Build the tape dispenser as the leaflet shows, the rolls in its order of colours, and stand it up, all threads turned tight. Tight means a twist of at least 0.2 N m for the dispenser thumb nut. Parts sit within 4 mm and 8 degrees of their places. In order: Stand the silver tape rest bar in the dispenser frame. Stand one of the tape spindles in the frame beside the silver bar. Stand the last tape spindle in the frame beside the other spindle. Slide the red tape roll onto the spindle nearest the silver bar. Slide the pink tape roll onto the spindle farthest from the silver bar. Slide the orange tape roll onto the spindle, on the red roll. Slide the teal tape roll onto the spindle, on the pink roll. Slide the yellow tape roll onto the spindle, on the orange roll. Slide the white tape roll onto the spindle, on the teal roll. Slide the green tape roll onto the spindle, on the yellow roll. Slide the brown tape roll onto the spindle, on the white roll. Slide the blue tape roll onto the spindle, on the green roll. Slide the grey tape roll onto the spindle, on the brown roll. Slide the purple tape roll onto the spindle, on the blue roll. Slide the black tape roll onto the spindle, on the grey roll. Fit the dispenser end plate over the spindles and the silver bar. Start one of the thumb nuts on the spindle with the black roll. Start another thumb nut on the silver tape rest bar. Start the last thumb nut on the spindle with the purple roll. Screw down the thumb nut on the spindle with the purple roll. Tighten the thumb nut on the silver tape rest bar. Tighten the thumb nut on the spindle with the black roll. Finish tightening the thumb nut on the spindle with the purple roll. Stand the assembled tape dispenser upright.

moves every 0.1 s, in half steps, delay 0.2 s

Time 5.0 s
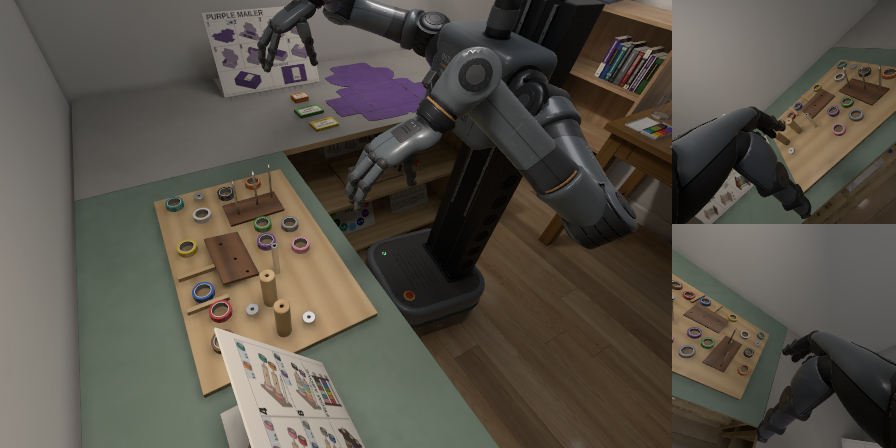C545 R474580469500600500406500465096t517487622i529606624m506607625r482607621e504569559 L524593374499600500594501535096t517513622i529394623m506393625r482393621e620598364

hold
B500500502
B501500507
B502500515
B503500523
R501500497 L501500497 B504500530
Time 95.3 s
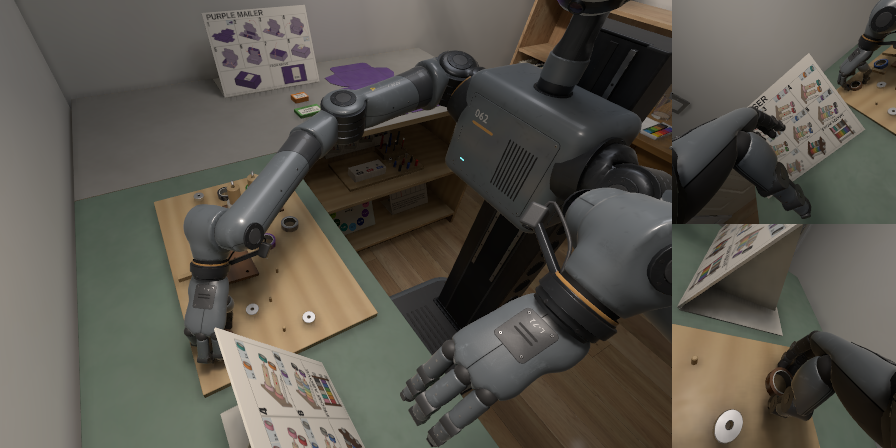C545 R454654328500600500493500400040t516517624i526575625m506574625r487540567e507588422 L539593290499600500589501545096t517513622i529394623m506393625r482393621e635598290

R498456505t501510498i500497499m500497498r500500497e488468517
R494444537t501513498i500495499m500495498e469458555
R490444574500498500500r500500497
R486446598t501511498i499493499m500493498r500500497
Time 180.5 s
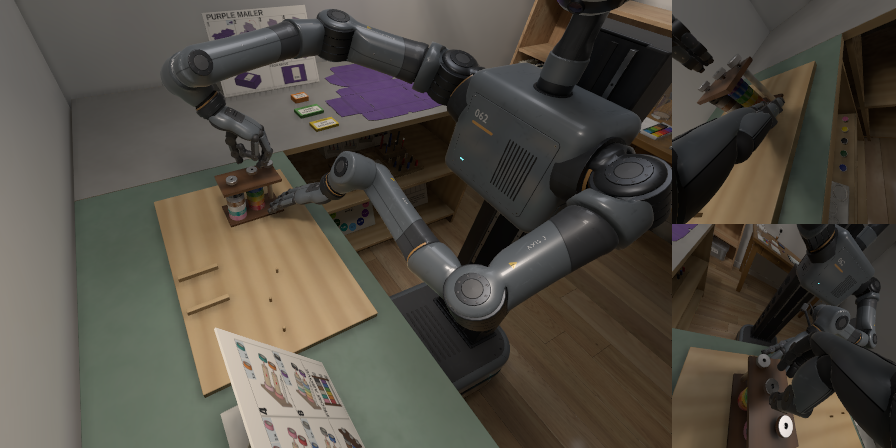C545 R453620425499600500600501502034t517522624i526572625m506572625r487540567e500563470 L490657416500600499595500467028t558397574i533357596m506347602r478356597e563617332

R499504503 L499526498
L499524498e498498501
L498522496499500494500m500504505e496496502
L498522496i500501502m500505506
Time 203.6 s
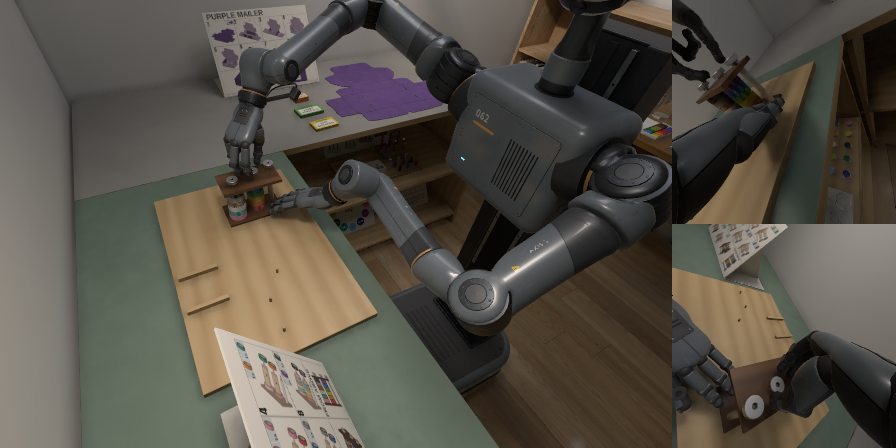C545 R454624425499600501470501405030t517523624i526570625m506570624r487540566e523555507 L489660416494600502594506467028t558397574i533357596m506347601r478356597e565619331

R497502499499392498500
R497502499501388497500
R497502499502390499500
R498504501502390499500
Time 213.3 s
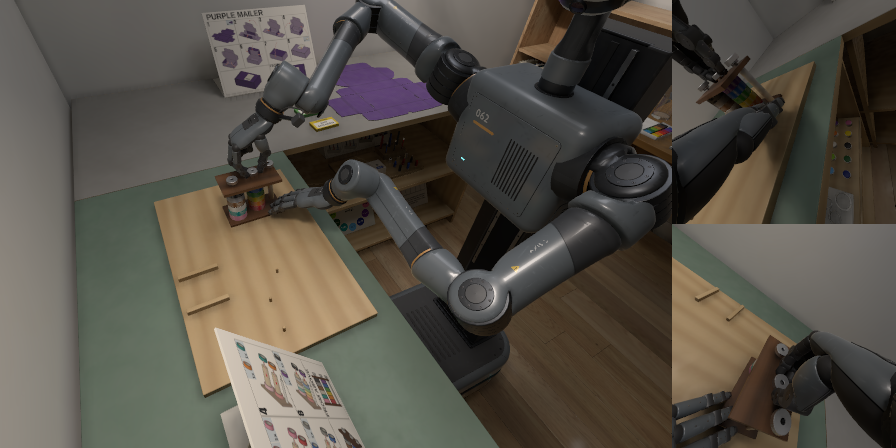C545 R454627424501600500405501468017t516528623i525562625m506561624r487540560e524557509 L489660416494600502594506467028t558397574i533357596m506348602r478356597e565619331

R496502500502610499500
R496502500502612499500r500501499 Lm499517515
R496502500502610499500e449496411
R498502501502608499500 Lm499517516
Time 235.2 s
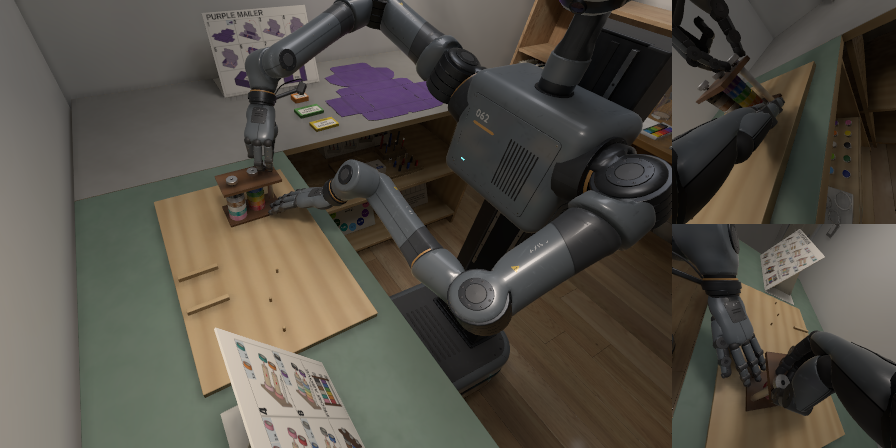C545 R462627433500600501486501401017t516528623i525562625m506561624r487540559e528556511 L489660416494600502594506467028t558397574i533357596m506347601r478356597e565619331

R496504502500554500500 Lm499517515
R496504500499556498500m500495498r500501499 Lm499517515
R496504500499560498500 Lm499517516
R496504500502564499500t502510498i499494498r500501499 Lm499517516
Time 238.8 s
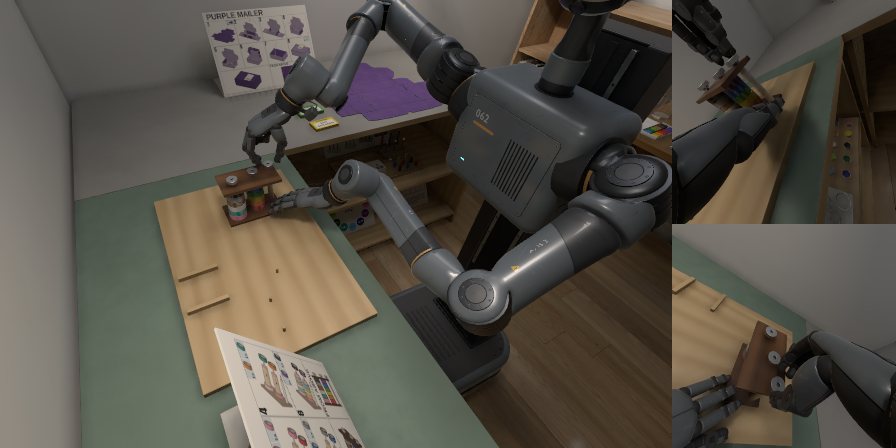C545 R462624432500600501404501472030t517524624i526570625m506570625r487540566e531557514 L489660416494600502594506467028t558397574i533357596m506347601r478356597e565619331

R496502500499422498500 Lm499517515
R496502502499424498500 Lm499517515
R496502500499424498500 Lm499516515
R496502500499424498500e466486472 Lm499516515
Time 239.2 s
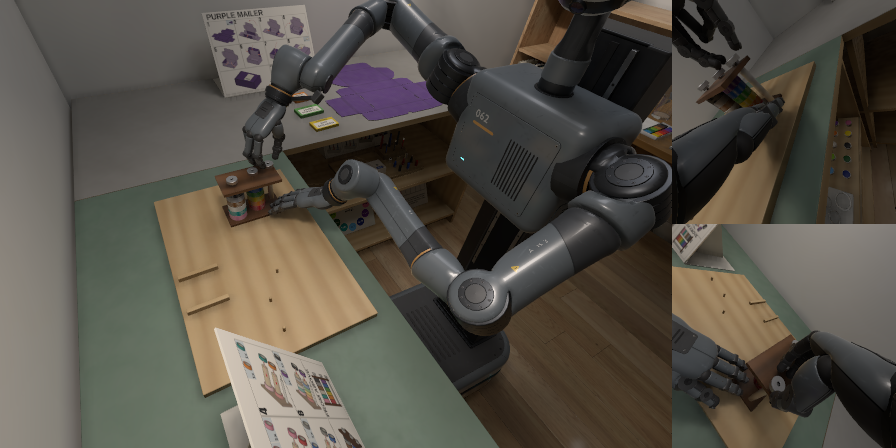C545 R462624433499600502439501420030t517524624i526570625m506570625r487540566e536557517 L489660416494600502594506467028t558397574i533357596m506347601r478356597e565619331

R497500499499422498500 Lm499516515
R497498499499410498500 Lm499517516
R497502499501398497500 Lm499517516
R496502497501390497500 Lm499517516
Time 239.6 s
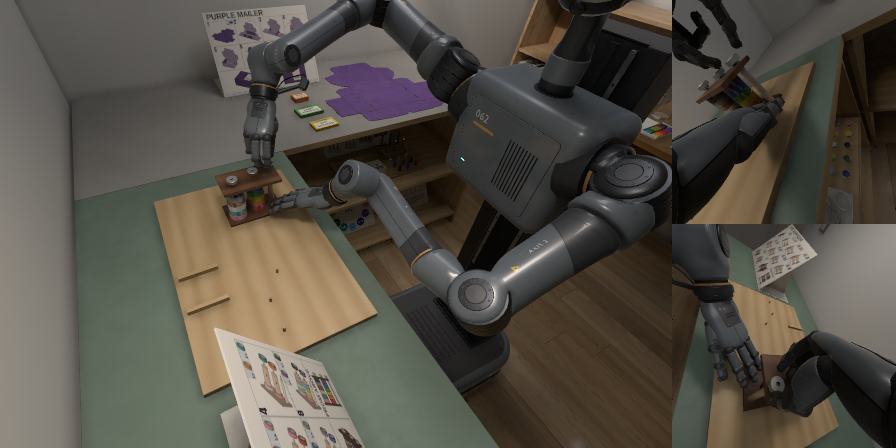C545 R462624433499600501494501400030t517524624i526570625m506570625r487540566e529555512 L489660416494600502594506467028t558397574i533357596m506347601r478356597e565619331

R497502499501386497500 Lm499517516
R497502499501384497500e434508412 Lm499517515
R497502499501384497500 Lm499517515
R497504499504386498500e456510419 Lm499517515
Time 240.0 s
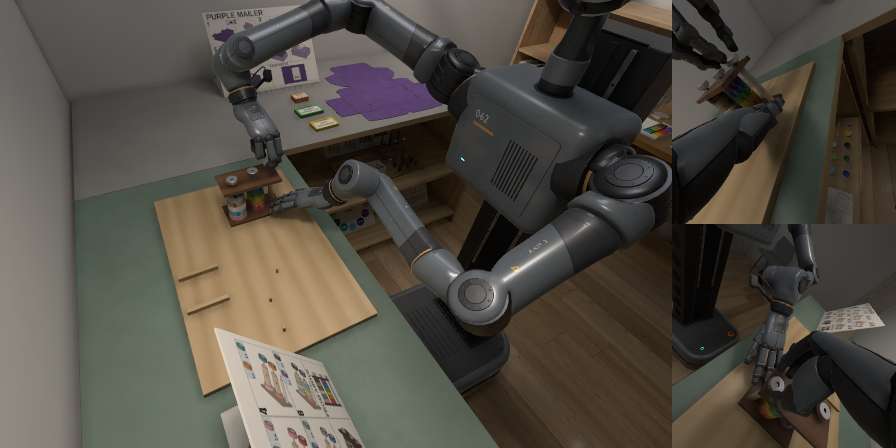C545 R462624433498600500570501429030t517524624i526570625m506570625r487540566e514555498 L489660416494600502594506467028t558397574i533357596m506347601r478356597e565619331

R498506501504386498500 Lm499517515
R498510501504410498500 Lm499517515
R498520501504444498500e487506469 Lm499516515
R496518502502472499500 Lm499517515
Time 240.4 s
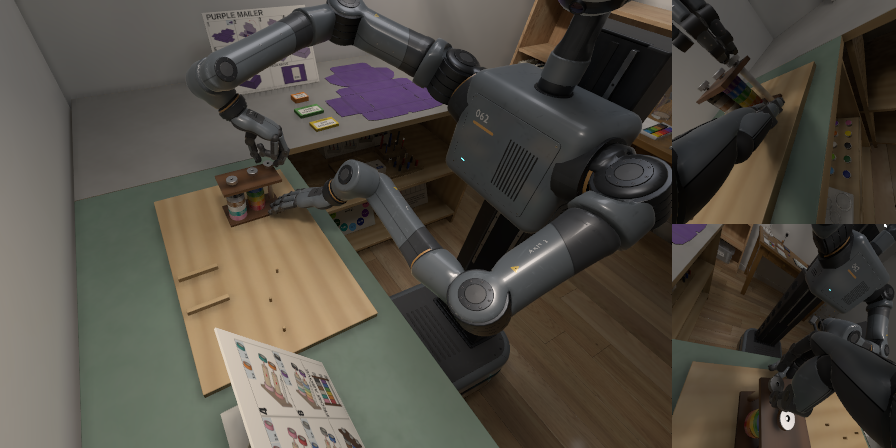C545 R462624433499600499600501506030t517524624i526570625m506570625r487540566e505557481 L489660416494600502594506467028t558397574i533357596m506347602r478356597e565619331

Lm499517515
R498504501 Lm499517515
Lm499516515
Rt500501500i500499500m500499500 Lm499516515
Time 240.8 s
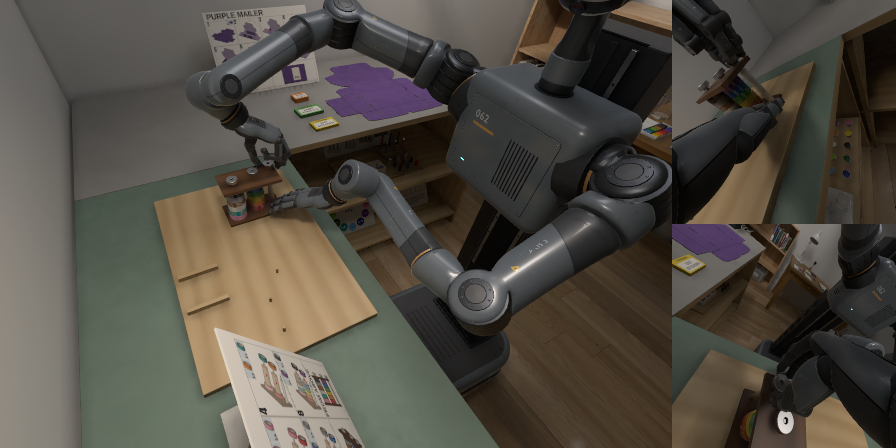C545 R462627433500600500597500524030t517524624i526570625m506570625r487540566e503558477 L489660416494600502594506467028t558397574i533357596m506347601r478356597e565619331

Rt500505500i500495500m500495500 Lm499516515
R497504499501502502500 Lm499517515
R497504499501508502500t500505500i499495500m500495500 Lm499517515
R498502501500512500500t500499500i499495500m500495500 Lm499517515
R498502501499528498500i499495500m500495500 Lm499517515
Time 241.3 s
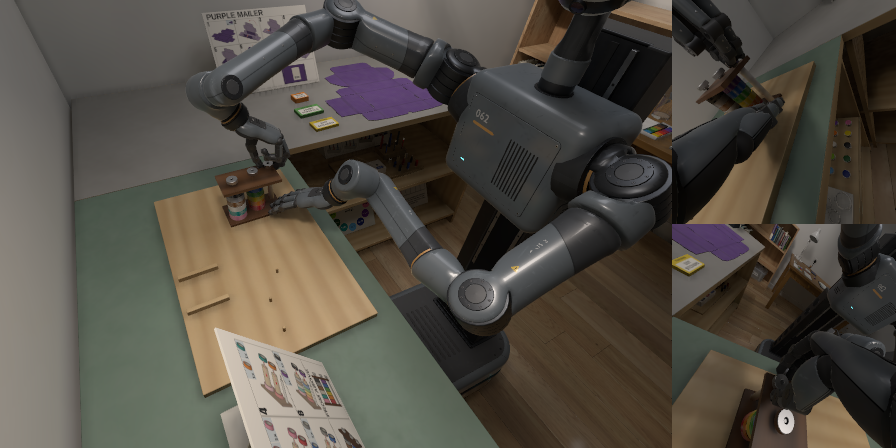C545 R462627433499600501597501523022t517527624i525566625m506566625r487540566e503558477 L489660416494600502594506467028t558397574i533357596m506347601r478356597e565619331

R497502499500550500500i500499500m500495500 Lm499517515
R497502499500574500500t500506499i500498499m500499499e514494533 Lm499516515
R497502499500596500500t501511498i500496498m500497498r500500498 Lm499517515
R497502499500606500500t501515496i499493497m500495497r500500497 Lm499516515
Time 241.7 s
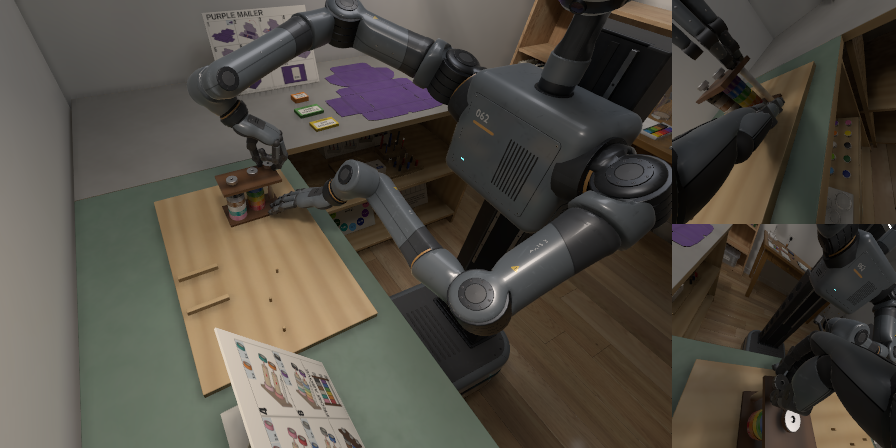C545 R462627433499600501600501493020t517526624i525563625m506562625r487540566e504558480 L489660416494600502594506467028t558397574i533357596m506347601r478356597e565619331

R498502501497608499500e546486575 Lm499517516
R498500501497608499500t503513497i499492498r500500497 Lm499517516
R497500499498606501500r500500497 Lm499517516
R497502499498598501500 Lm499517515
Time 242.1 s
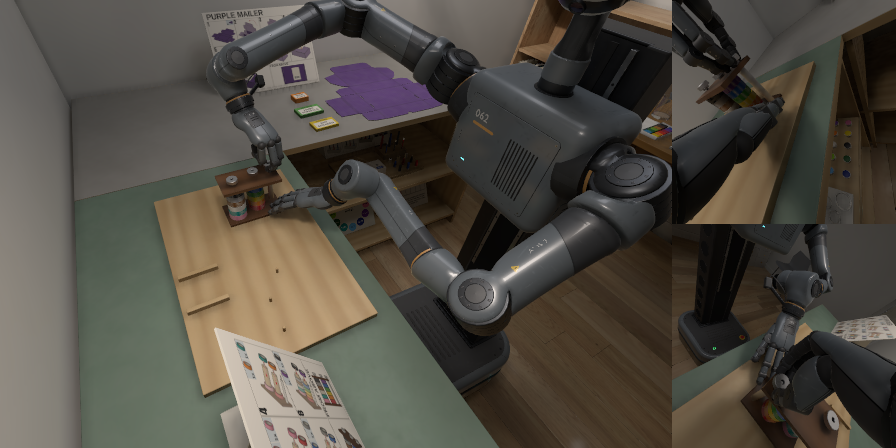C545 R462628433500600502566502424017t515529623i525563624m506561624r487541564e511556493 L489660416494600502594506467028t558397574i533357596m506347601r478356597e565619331

R500502500498584501500r500500497 Lm499517515
R499502498498574501500 Lm499517515
R497502499498566501500 Lm499517515
R498502501500560500500r500501498 Lm499516515
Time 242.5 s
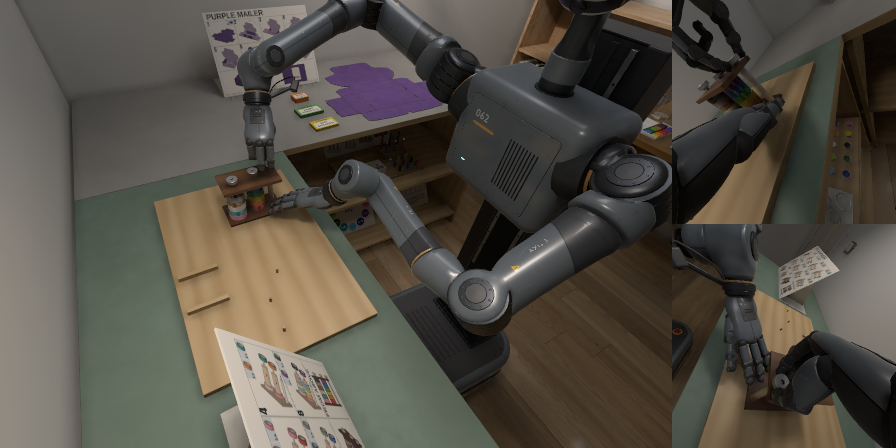C545 R462627433500600501502501400017t516529623i525563625m506561624r487541560e524555508 L489660416494600502594506467028t558397574i533357596m506347601r478356597e565619331

R497502499500556500500 Lm499516515
R497504499500554500500 Lm499516515
R496504500500554500500t504513497m500497499r500501499 Lm499517516
R497504499500558500500 Lm499517516
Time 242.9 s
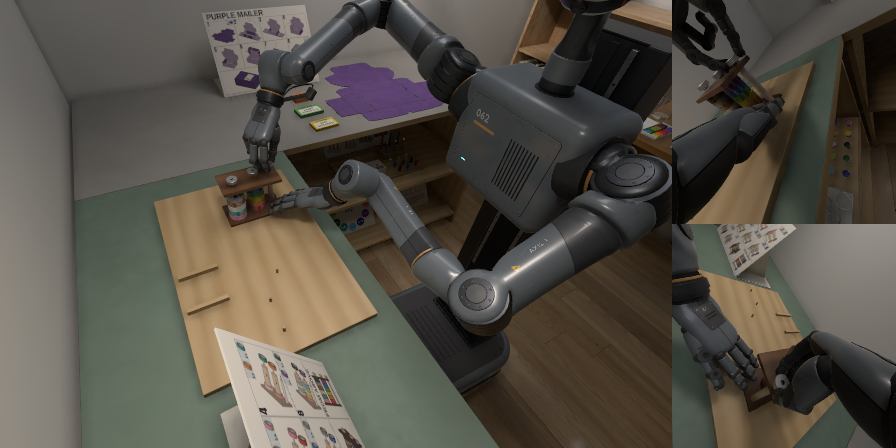C545 R462627433500600501458501409017t515528623i525563625m506560624r487541558e532556514 L489660416494600502594506467028t558397574i533357596m506347601r478356597e565619331

R497504499499562498500 Lm499517516
R497502499499566498500 Lm499517516
R499502498500570500500 Lm499517515
R499502498502578499500 Lm499517515
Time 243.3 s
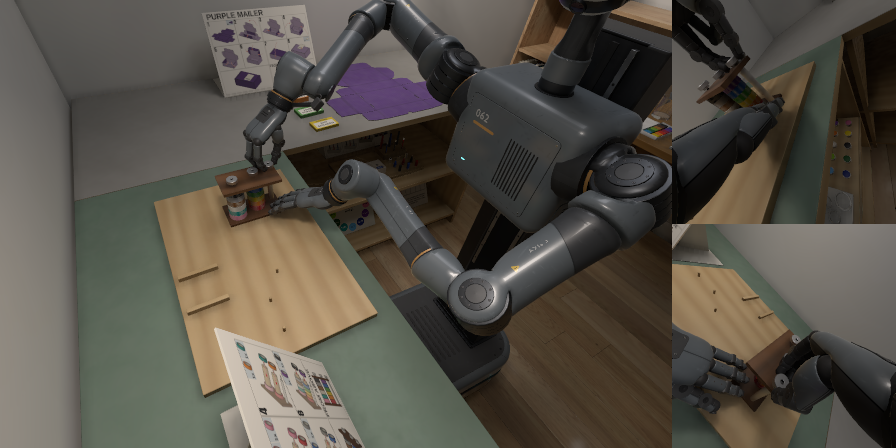C545 R462627433500600500423500436017t516529624i525563625m506561624r487542557e535558517 L489660416494600502594506467028t558397574i533357596m506347601r478356597e565619331

R497502499502584499500e461494470 Lm499517515
R496502497500592500500 Lm499516515
R497502499500602500500 Lm499516515
R497502499502608499500e428476422 Lm499516515
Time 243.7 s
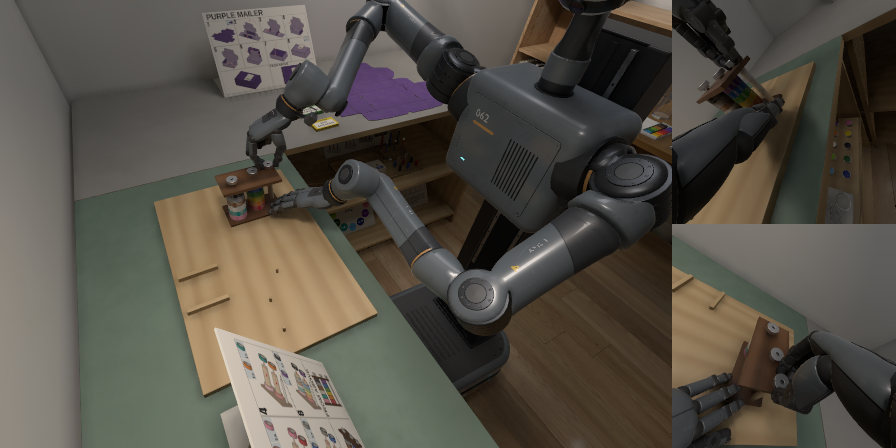C545 R462627433500600500400500491017t516529624i525563625m506561624r486542557e531557514 L489660416494600502594506467028t558397574i533357596m506347602r478356597e565619331

R496502500504610498500 Lm499517515
R496502500504606498500 Lm499517515
R497502499502604499500 Lm499517515
R497502499502604499500e456494421 Lm499517515
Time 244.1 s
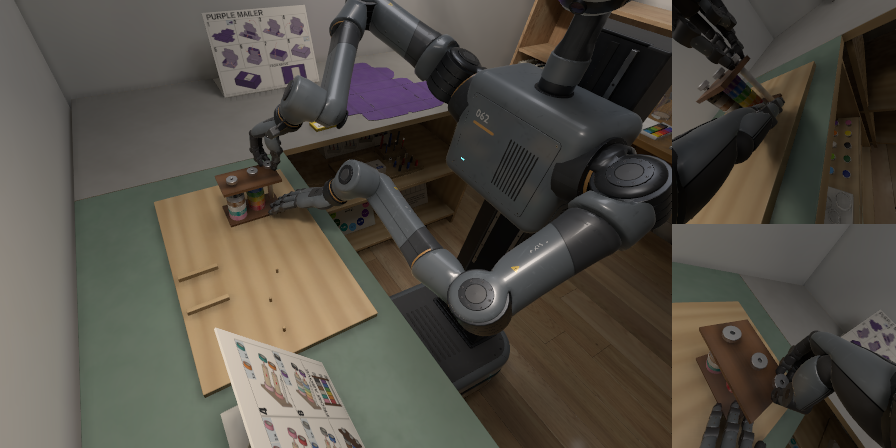C545 R462627433499600499425500566017t516528624i525563625m506561624r487542557e517553500 L489660416494600502594506467028t558397574i533357596m506347601r478356597e565619331

R497502499503600496500 Lm499517515
R497502499503570496500 Lm499517515
R497502499501530497500 Lm499517515
Lm499517515
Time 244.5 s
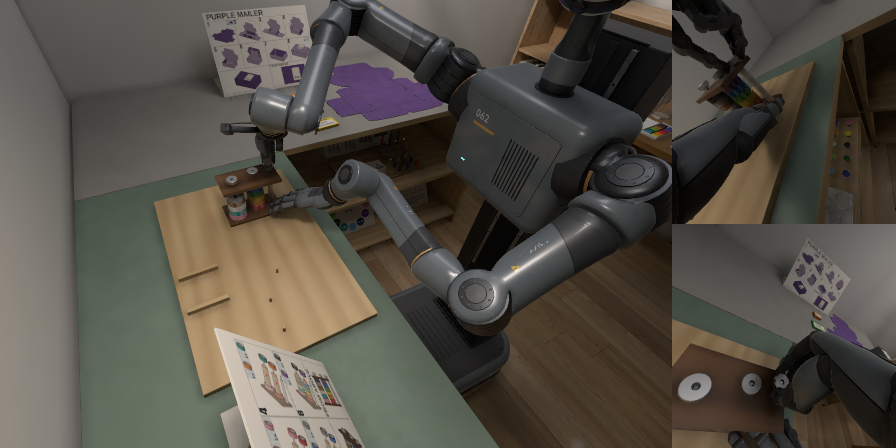C545 R462627433499600500489500599017t516529624i525563625m506561624r486542557e508552484 L489660416494600502594506467028t558397574i533357596m506347601r478356597e565619331

Lm499517515
Rt504510497i499493498m500497499r500501499 Lm499516515
R497500499t502505499i500497499m500499499 Lm499517516
R496498500500498500500t499500500i500501500m500501500r500499500 Lm499516516
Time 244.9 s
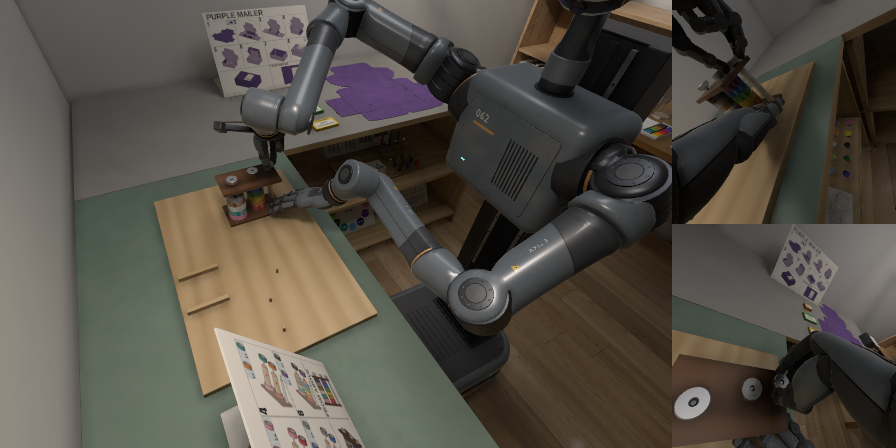C545 R462627433499600500496500600017t516529624i525563625m506561624r486542557e506553482 L489660416494600502594506467028t558397574i533357596m506347601r478356597e565619331

R496494500500490500500t499499500r500499501 Lm499517516
R497488499500480500500t500498500i500501500m500502500 Lm499517515
R498488501500460500500t500498500i500502500m500502500 Lm499517515
R498490501500436500500t500496500i500504500m500504500e522492540 Lm499516514
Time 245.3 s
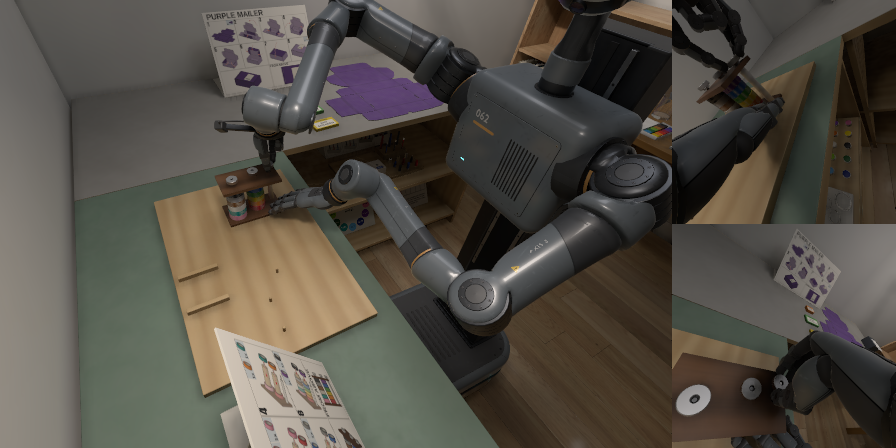C545 R462626433499600500490500600020t516527624i525565625m506563625r487542557e507553482 L489660416494600502594506467028t558397574i533357596m506347602r478356597e565619331

R498496501502412499500t500497500i501505500m500506500r500499504e533494557 Lm499516515
R497500499500394500500t501498500r500499505 Lm499516515
R497502499499388498500r500499505 Lm499516515
R498502501499386498500r500499505 Lm499517515
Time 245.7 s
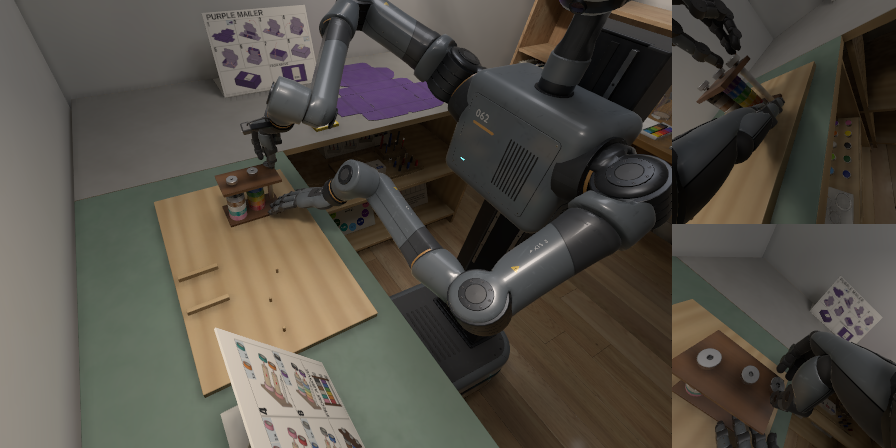C545 R462624432499600500440500580028t516523624i526569625m506568624r487541559e511551491 L489660416494600502594506467028t558397574i533357596m506347601r478356597e565619331

R498502501498386501500m500501500r500499504 Lm499517515
R498504501498384501500r500500503 Lm499517515
R498502501500392500500r500500502 Lm499516515
R498502501498404501500 Lm499516515
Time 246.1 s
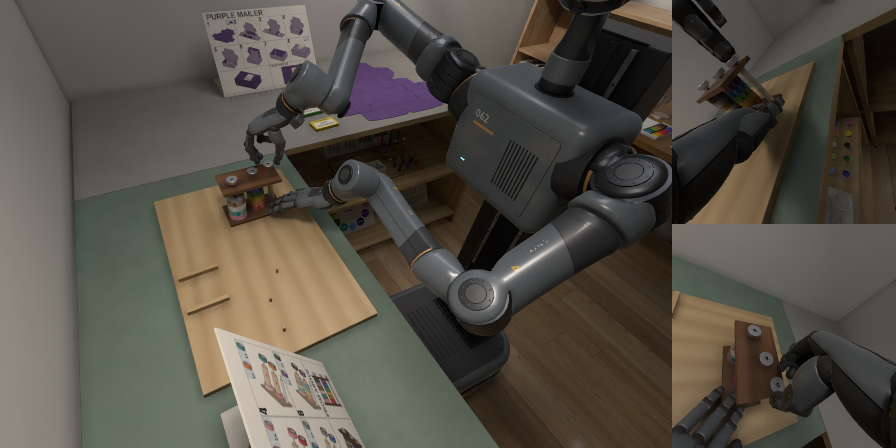C545 R462624432500600501400500505030t517523624i526570625m506570624r487540565e525555509 L489660416494600502594506467028t558397574i533357596m506347601r478356597e565619331

R496502500497412499500 Lm499516515
R496502500497420499500 Lm499517515
R496502500499424498500 Lm499517515
R495502503499426498500 Lm499517516
